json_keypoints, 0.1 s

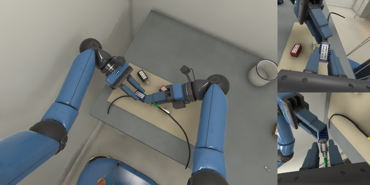R 483 65 114, -49 75 -45, 25 -37 -89, 26. L 484 120 103, -16 -89 -42, -98 17 0, 24. Base. Camera 268 3 871, 27 14 -95, 48 -88 0
{"right": {"points": [541.5, -24.2, 168.2, 476.8, 74.0, 135.0, 488.5, 57.0, 93.8]}, "left": {"points": [503.2, 226.7, 153.9, 462.6, 123.5, 103.0, 506.2, 115.8, 103.0]}, "base": [0.0, 0.0, 0.000]}

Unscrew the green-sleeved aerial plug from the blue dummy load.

{"right": {"points": [541.0, -26.1, 165.6, 477.0, 73.3, 134.9, 487.1, 56.3, 93.3]}, "left": {"points": [502.7, 227.1, 154.6, 474.0, 121.8, 103.7, 493.6, 118.3, 103.7]}, "base": [0.1, -0.1, 0.000]}
